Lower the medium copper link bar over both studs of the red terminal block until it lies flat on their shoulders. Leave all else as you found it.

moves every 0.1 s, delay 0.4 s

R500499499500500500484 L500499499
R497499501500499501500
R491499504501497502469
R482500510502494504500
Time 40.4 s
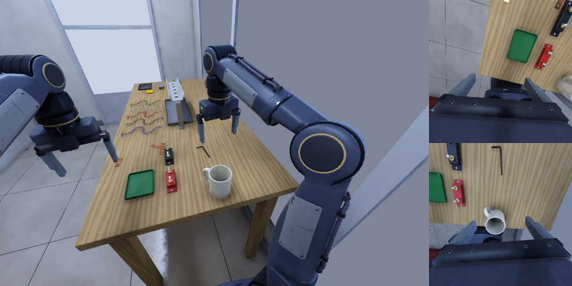C536 R503580360500600500589500545110e547544299 L417580324500600500590500545110e423545250

R471501517503491506460
R462504524503488508466 L500500499
R454508528504486510466
R452513529505485510500
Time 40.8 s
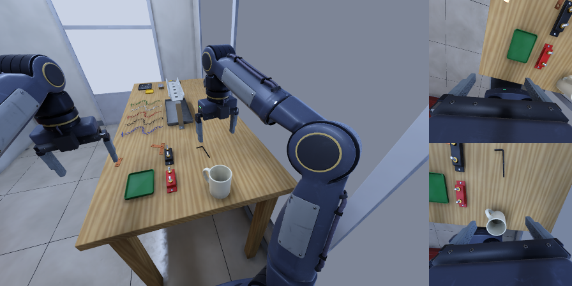C536 R499580362497600501587502549098e545545301 L417580324500600500590500545110e423545250

R452518529506485511482
R453522528507485511500
R456525528507486510493
R456526527507487509500
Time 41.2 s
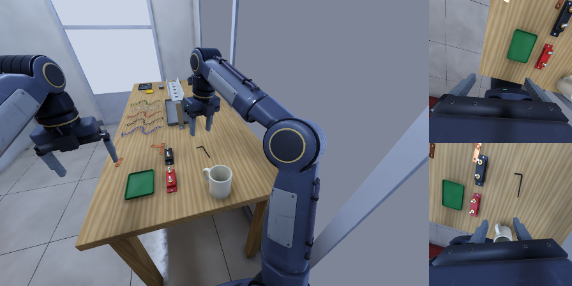C536 R482583373484599504576510564050e536549311 L417580324500600500590500545110e423545250

R456529527508487509500
R457531526509487509500
R459531526509488509500
R459532526509488509500
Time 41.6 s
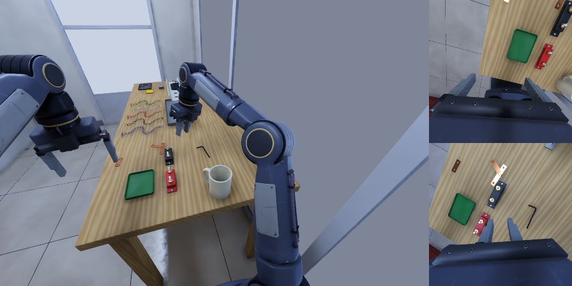C536 R462593385469595508559513579030e527557320 L417580324500600500590500545110e423545250

R459531525509488509500
R461530524510488508500
R466526521509490508500
R475520516507493506500
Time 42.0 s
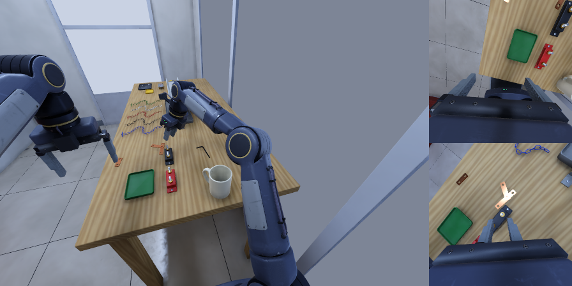C536 R447605394458590511544510589030e522564327 L417580324500600500590500545110e423545250

R483513511505495504500
R491506505503497502500
R496502501
R500499500501500501500
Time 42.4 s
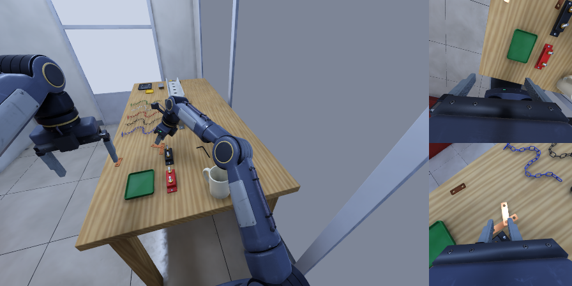C536 R431618404445583514528502596030e512578335 L417580324500600500590500545110e423545249

hold
R501499499
hold
R499500499
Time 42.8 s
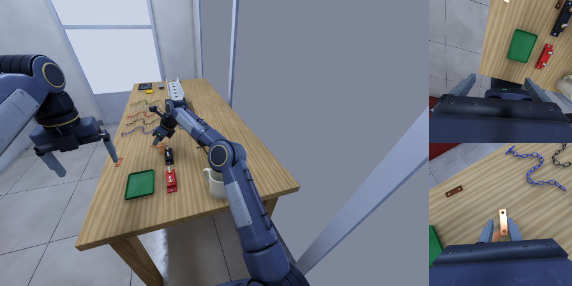C536 R428620406444581514525500597030e510581336 L417580324500600500590500545110e423545249

R497503501501500501500
R495507503501500502500
R494510505501500503500
R494511504501500503500
R496511502
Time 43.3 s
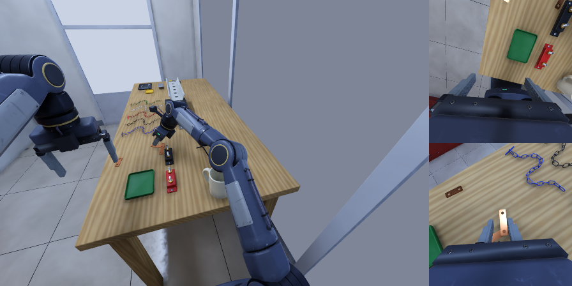C536 R428620406443581515525500597030e510581337 L417580324500600500590500545110e423545249

R499507500500500501500
R500504500500500501500
R501502499
hold
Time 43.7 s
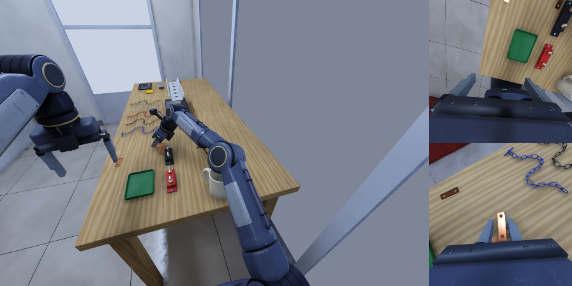C536 R425624408440579516525500597030e510584338 L417580324500600500590500545110e423545249

hold
R500499499500500500469
hold
R500499499
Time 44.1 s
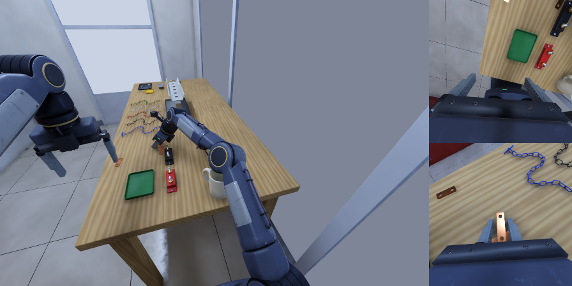C536 R425626408439578516525500597030e510584338 L417580324500600500590500545110e423545249

hold
hold
hold
hold
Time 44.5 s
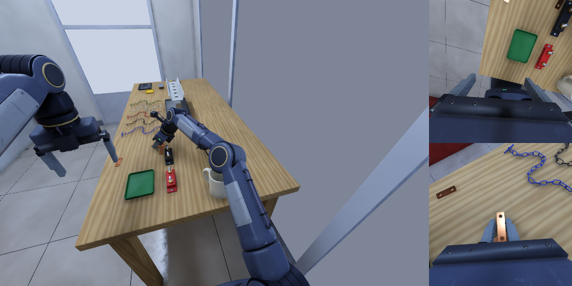C536 R425626408440578516525500597017e510584338 L417580324500600500590500545110e423545249

hold
R501499498
R501498498
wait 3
R501496499
R501492498500501500500
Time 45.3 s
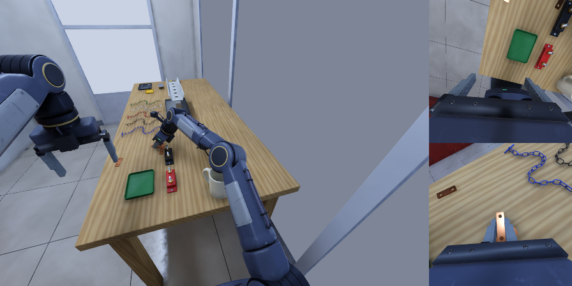C536 R425626408440578516525500597017e510584338 L417580324500600500590500545110e423545249

R502484496500502500500
R504477493501503500500
R507470487501507501500
R511466479500511501500
R516467471500516501500
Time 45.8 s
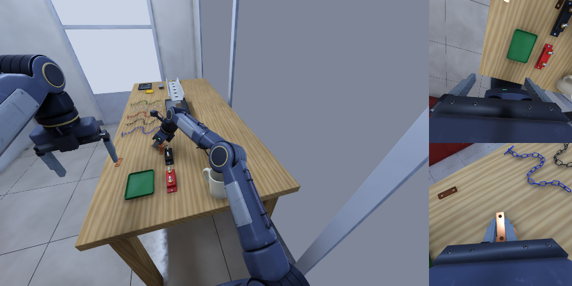C536 R425624408440578516526500597017e511582337 L417580324500600500590500545110e423545249

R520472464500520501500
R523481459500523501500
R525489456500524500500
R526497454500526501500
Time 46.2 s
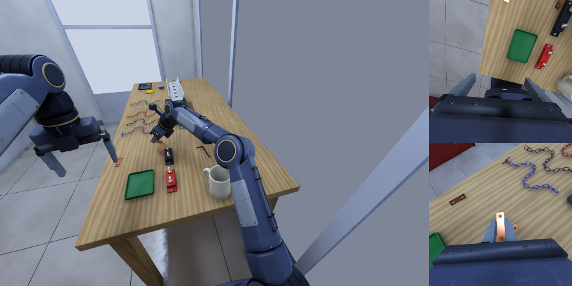C536 R428612402441577524538500593017e519567329 L417580324500600500590500545110e423545249

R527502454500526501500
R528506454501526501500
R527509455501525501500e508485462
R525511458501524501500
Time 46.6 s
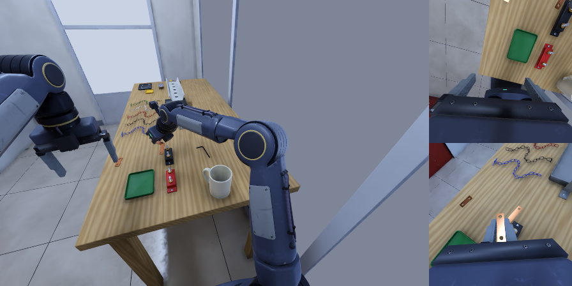C536 R437605387449576540563500578017e526552313 L417580324500600500590500545110e423545250

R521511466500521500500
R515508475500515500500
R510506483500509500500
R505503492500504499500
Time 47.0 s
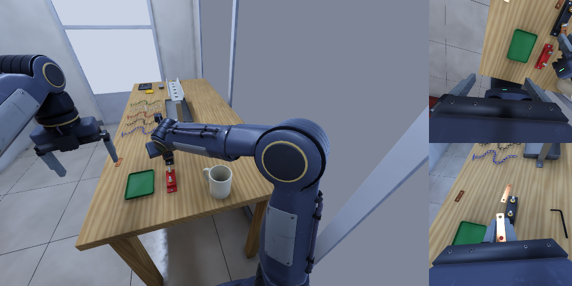C536 R449608366468574559588502547017e532541291 L417580324500600500590500545110e423545250

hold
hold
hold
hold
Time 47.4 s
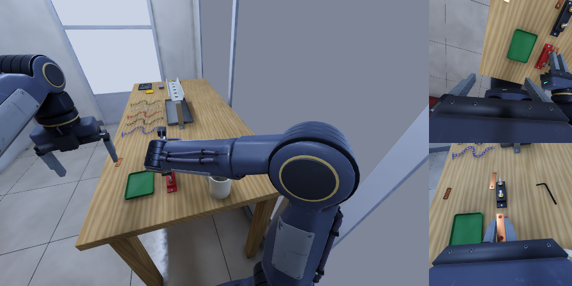C536 R455611357479574564596502530017e533539287 L417580324500600500590500545110e423545250

R500499498502500501500
R501500497504500502500
R502501497508500503500
R502501497511500504500
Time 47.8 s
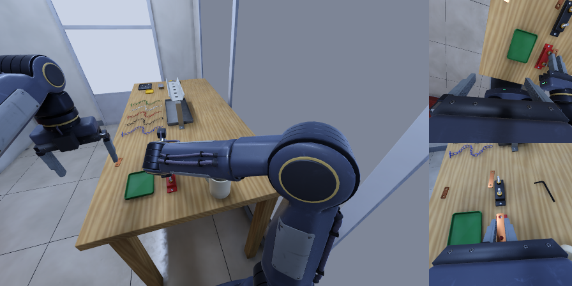C536 R455611357480574564596501529017e532540287 L417580324500600500590500545110e423545250

R502501496511500503500
R502502495508500502500
R501503497505500501500
R501502498502500501500
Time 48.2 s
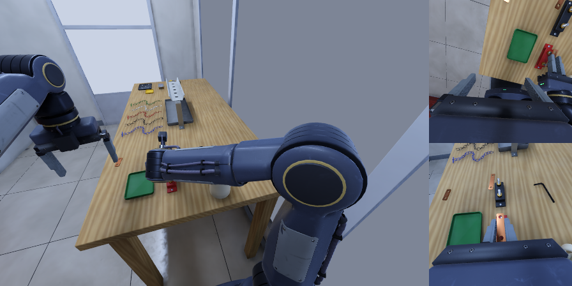C536 R456612356477566571596502529017e533539284 L417580324500600500590500545110e423545250

hold
hold
hold
R500500499
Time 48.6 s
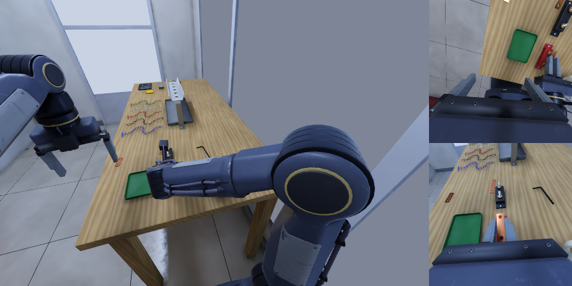C536 R456613355476560576596502529017e532539282 L417580324500600500590500545110e423545250

R501501499500500499500
R501502499
R501502500
R500502500
R500503499
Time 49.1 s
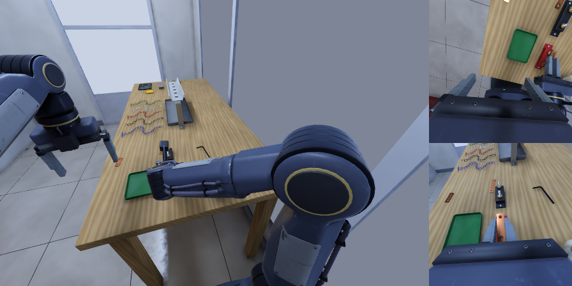C536 R456613355476560576596502529017e532539282 L417580324500600500590500545110e423545250

R500505499
R500506499
R500506499
R500507499
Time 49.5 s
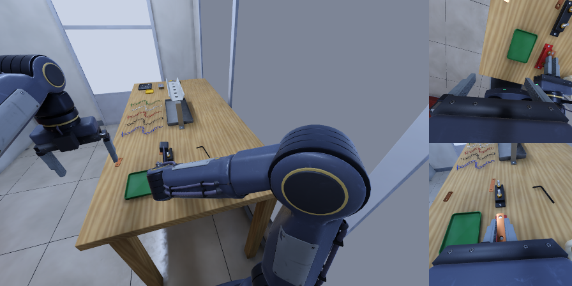C536 R456614355476560576596501529017e531539283 L417580324500600500590500545110e423545250

R500506499
R500505499
R500503499
hold
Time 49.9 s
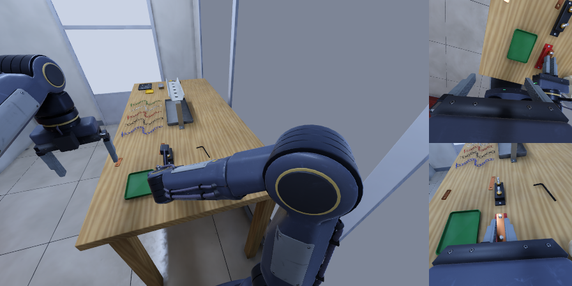C536 R456617355476560576596501529017e530539283 L417580324500600500590500545110e423545250

R500501499
hold
hold
R500501499499500500515
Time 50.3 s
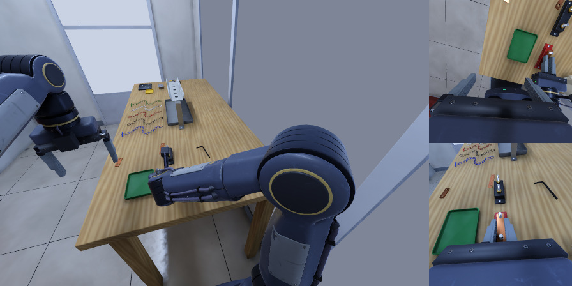C536 R456619355476560576596501529017e528539283 L417580324500600500590500545110e423545250

hold
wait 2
R501499500
hold
R501497500
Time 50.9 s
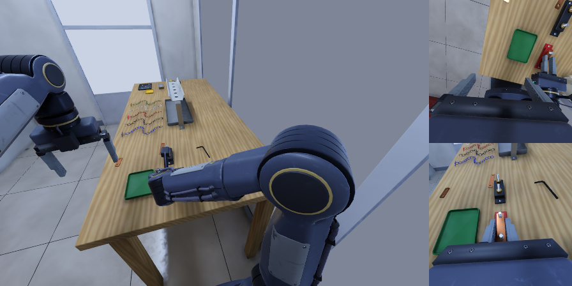C536 R456619355476561576596501529032e528539283 L416580324500600500590500545110e423545250

R501492499
R501484498
R501475496
R503468493
R504464489
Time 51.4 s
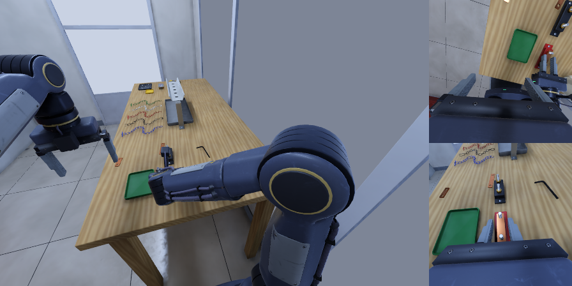C536 R456619355476561576596501529032e528539283 L417580324500600500590500545110e423545250

R504467487
R504476489
R502487493
R501494497
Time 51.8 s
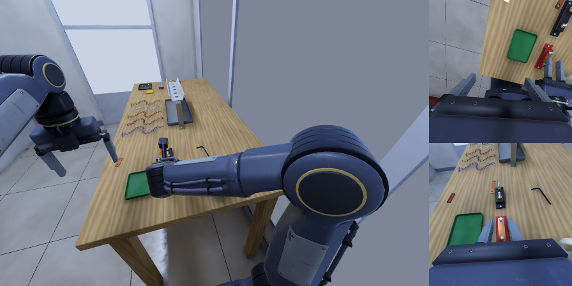C536 R457608353476561576596501529032e535539282 L417580324500600500590500545110e423545250

hold
R501499499
hold
hold
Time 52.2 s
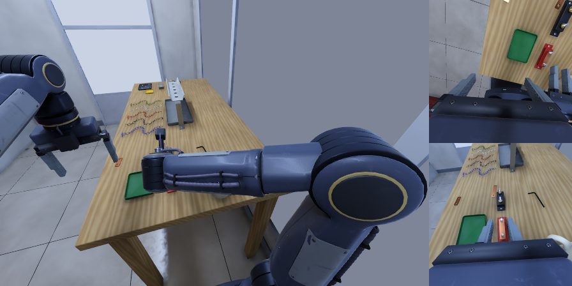C536 R458600350476561576596501529032e542539281 L417580324500600500590500545110e423545250

hold
hold
hold
hold
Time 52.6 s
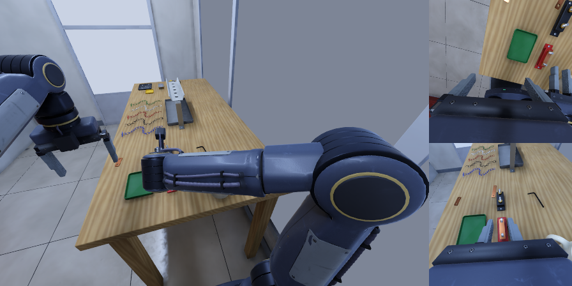C536 R458599349476561576596501529032e542539281 L417580324500600500590500545110e423545250

hold
hold
hold
hold
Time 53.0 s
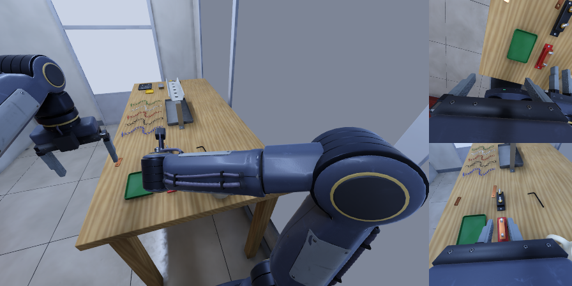C536 R458599349476561576596501529032e542539281 L417580324500600500590500545110e423545250

done
